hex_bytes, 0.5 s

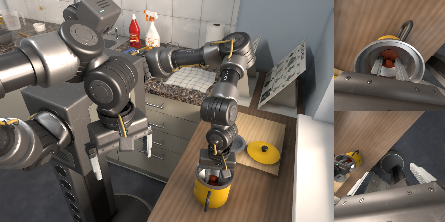R -93 431 383, 0 100 0, -84 0 -55, 110. L 165 698 544, 0 100 0, -99 0 15, 32. Base. Camera 1629, 1 60 80, 100 -1 0

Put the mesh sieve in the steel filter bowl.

8008008008008008000007117B241D800800800B52800800800
